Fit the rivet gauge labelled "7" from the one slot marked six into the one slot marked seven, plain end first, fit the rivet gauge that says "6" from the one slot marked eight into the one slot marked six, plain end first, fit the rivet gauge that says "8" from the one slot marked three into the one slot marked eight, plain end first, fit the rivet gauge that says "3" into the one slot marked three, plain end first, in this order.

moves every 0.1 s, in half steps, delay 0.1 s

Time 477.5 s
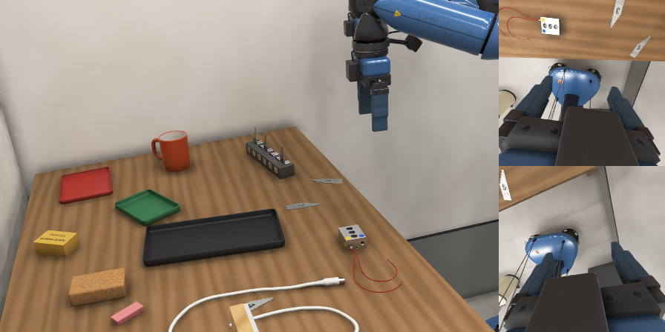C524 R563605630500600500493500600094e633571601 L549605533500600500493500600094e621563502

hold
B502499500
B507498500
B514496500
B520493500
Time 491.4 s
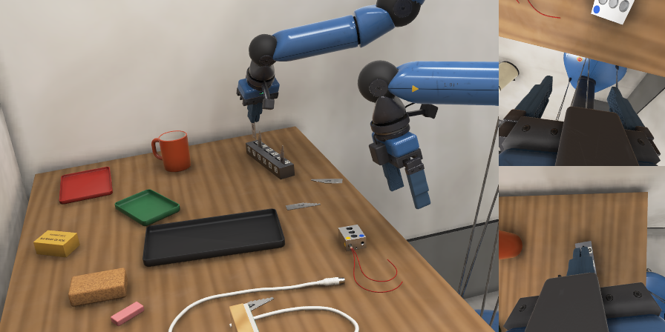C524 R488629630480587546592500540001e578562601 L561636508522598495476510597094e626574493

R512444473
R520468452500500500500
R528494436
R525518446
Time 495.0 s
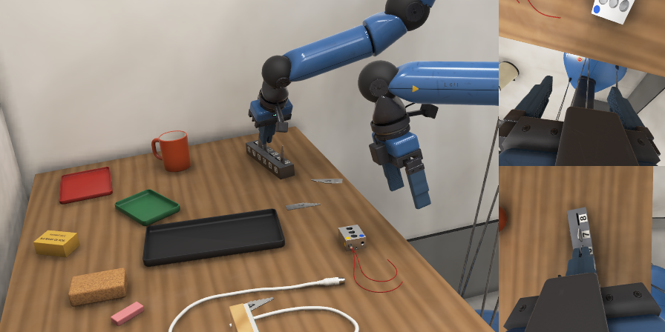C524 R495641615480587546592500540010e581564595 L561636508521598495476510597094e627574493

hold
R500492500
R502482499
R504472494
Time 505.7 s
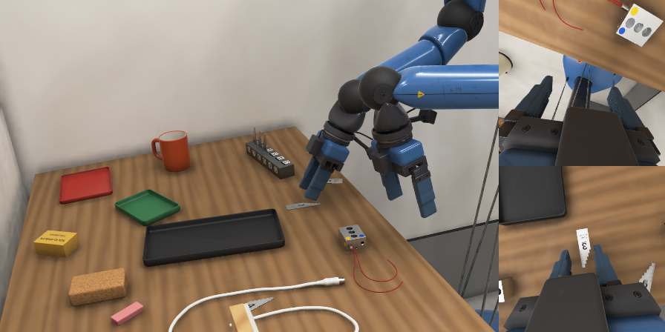C524 R515649548450586493485500599040e609573591 L560636499522598498464510593094e627574493

R502520499
R500518500
R500514500
R500510500
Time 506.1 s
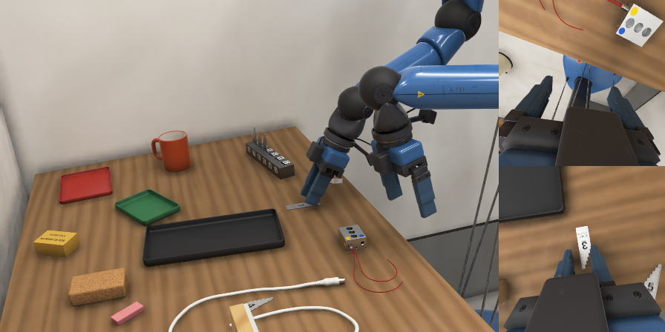C524 R515653548451587493485500599030e608572590 L560636499522598498464510593094e627574493

R500506500
hold
hold
R500500500500500500470
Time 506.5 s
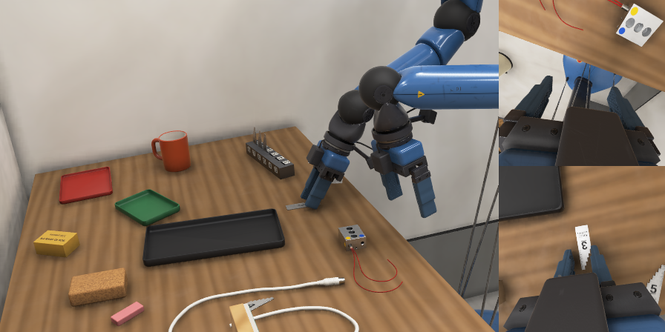C524 R515655548451587493485500599030e607572590 L560636499522598498464510593094e627574493

hold
hold
hold
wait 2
R500500500
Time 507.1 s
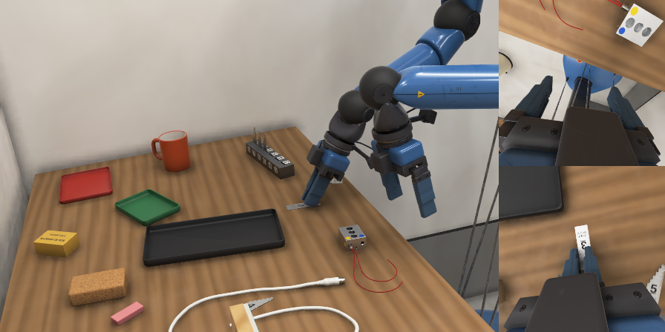C524 R516655548451587492485500599012e607572590 L560636499522598498464510593094e627574493

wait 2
R500496500
R500488500
R500476500
R500464500
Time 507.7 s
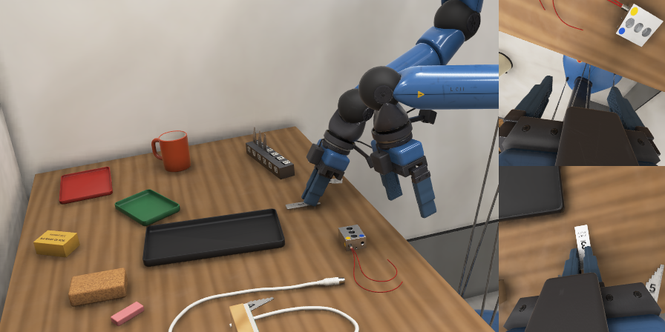C524 R515654548451587493485500599011e608572590 L560636499522598498464510593094e627574493

R503452501
R500444500
R500454500
R500470500
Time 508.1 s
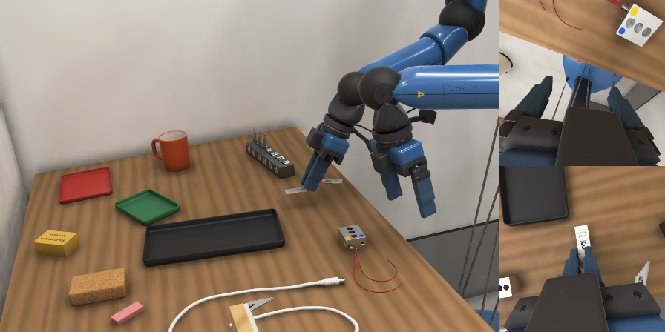C524 R516645548451587493485500599011e611573592 L560636499522598498464510593094e627574493

R500484500
L500500500
hold
hold
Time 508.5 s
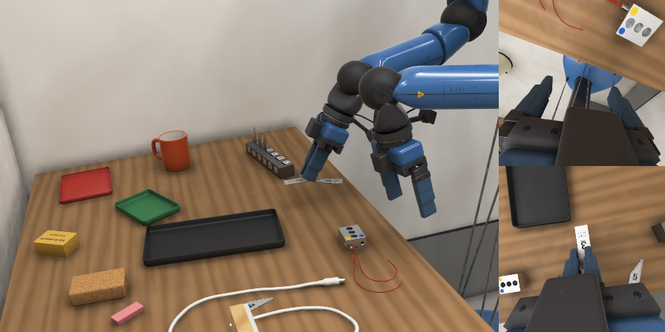C524 R516640548451587493485500599011e612573593 L560636499522598498464510593094e627574493

R499496503497504499500
R497492505493510498500
R499488509484516497500
R500484513479520494500
R499480515477524493500
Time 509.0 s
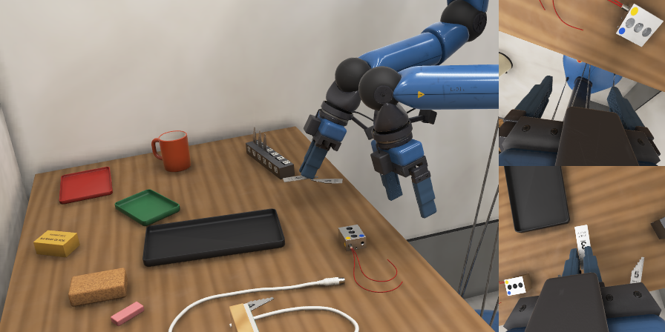C524 R515638549451587492491504599011e612573593 L560636499522598498464510593094e627574493

R497480518475526493500
R497482518475526493500
R497482518475526493500
R496484520477526493500
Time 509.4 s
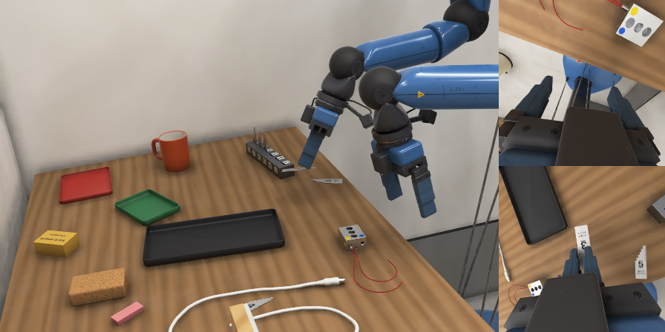C524 R515634553454587483513525596011e614574596 L560636499522598498464510593094e627574493

R496488520477526493500
R497490522475526493500
R495492525475526495500
R495494525475526495500
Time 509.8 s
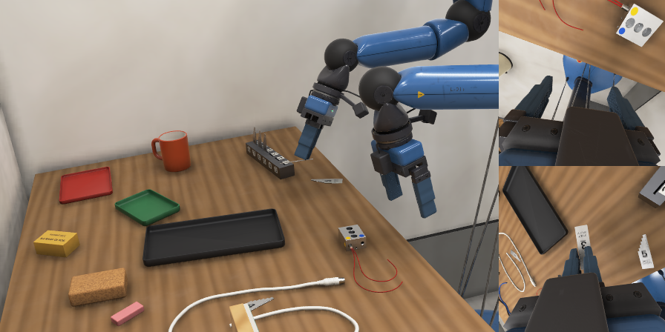C524 R514631557455586477531540587011e616574597 L560636499522598498464510593094e627574493

R495496525475526493500
R495498525475524493500
R495500525475524493500
R495500525475526493500
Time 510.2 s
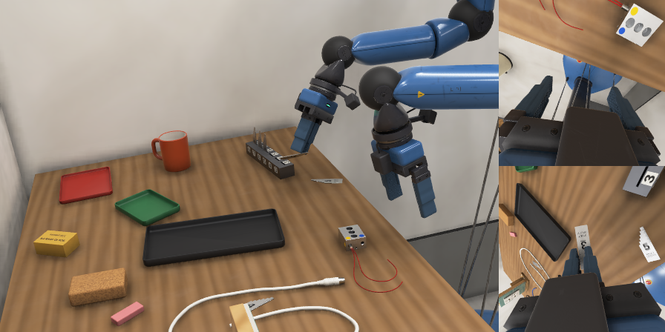C524 R513630563453582468551554567011e618574599 L560636499522598498464510593094e627574493

R495498525475526493500
R495498525477526493500
R493498525477526493500
R493498525475526493500
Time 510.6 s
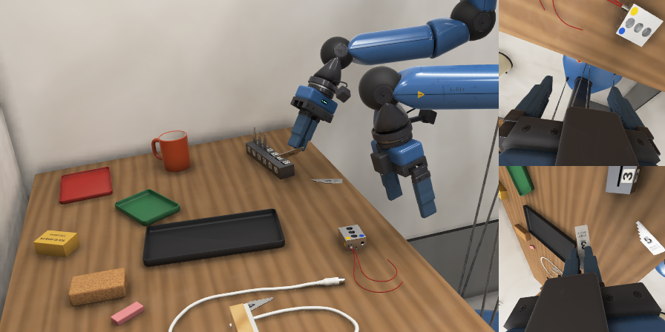C524 R512630569451578462565562543011e620574599 L560636499522598498464510593094e627574493

R496498527475526493500
R496498527475526493500
R493498525475526493500
R493498525477526495500
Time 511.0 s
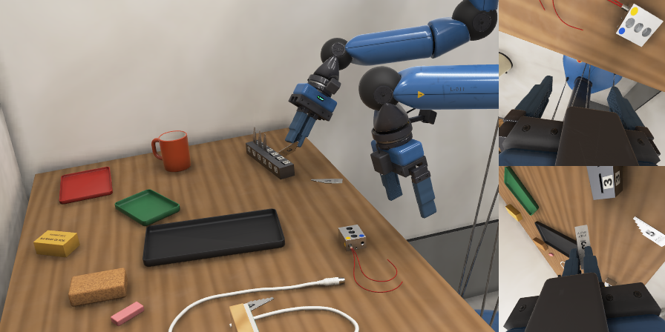C524 R510629575447573457575564516011e621574600 L560636499522598498464510593094e627574493

R496498527477526493500
R494498527475526493500
R494498527475526493500
R494498527475526493500
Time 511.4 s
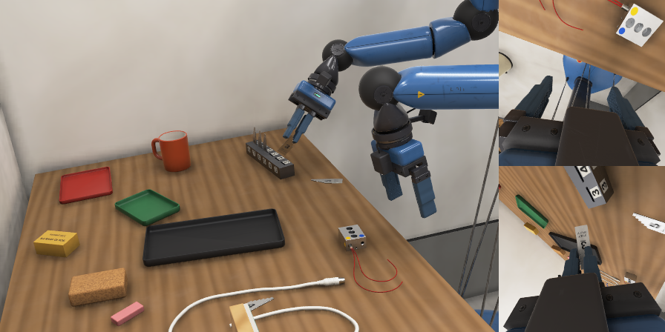C524 R509629581442568455579560488011e621574600 L560636499522598498464510593094e627574493

R493496525475526493500
R493496525475526493500
R494496527475526495500
R494494527475526495500
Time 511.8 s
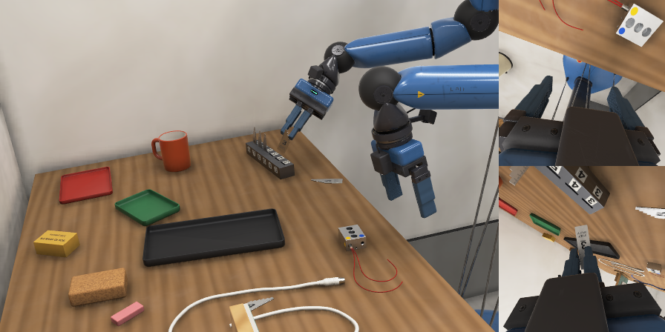C524 R507628587436562455577551461011e622574600 L560636499522598498464510593094e627574493

R494494527477526493500
R495498523477526493500
R497502516475526493500
R497508511475526493500
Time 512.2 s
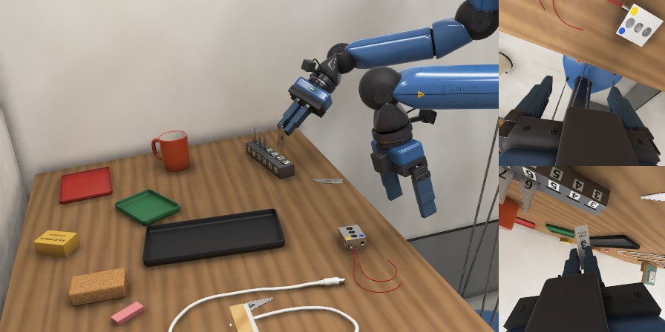C524 R506628592430557457569538438011e623574600 L560636499522598498464510593094e627574493

R497514505475524493500
R499516503475526493500
R499516503475526493500
R500516500477524495500
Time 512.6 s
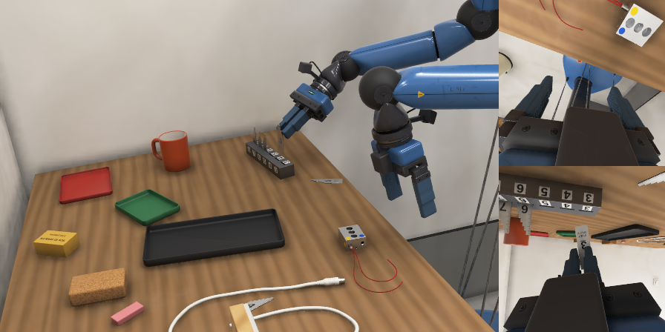C524 R505630594425553460558522422011e623574600 L560636499522598498464510593094e627574493

R500514500479522494500
R501510502484518495500
R499506503491510497500
R500504500496504499500
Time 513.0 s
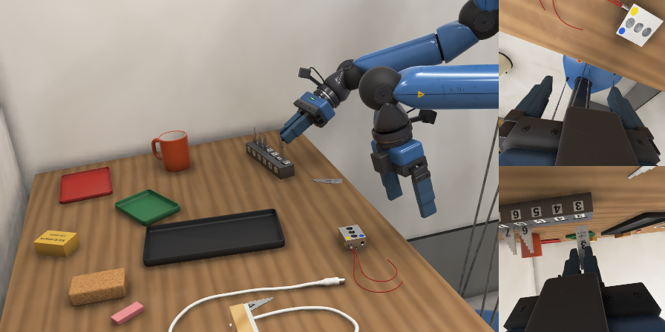C524 R505634594421550466542504409011e624574600 L560636499522598498464510593094e627574493

R500500500498502501500
hold
hold
R500500500
R500504500
